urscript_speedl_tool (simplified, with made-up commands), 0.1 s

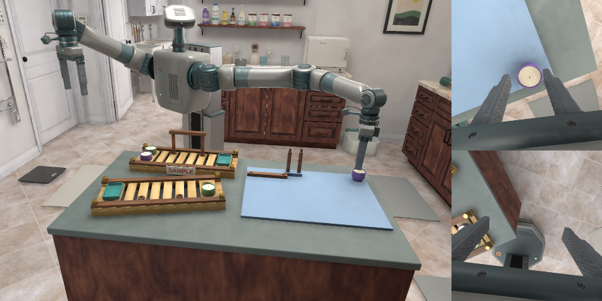R -595 318 1300, 0 100 0, -75 0 66, 128. L 532 551 1149, -1 100 0, 38 1 93, 57. Base. Camera 636, 1 40 91, 100 -2 0

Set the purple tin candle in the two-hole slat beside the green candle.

right: speedl(in_tool([0.000, 0.000, 0.000, 0.00, 0.00, 0.00]), a=5)
right: rq_move(0)
left: speedl(in_tool([0.000, 0.000, 0.000, -0.04, -0.01, -0.05]), a=5)
left: rq_move(142)
set_base([0.000, 0.000, 0.00])
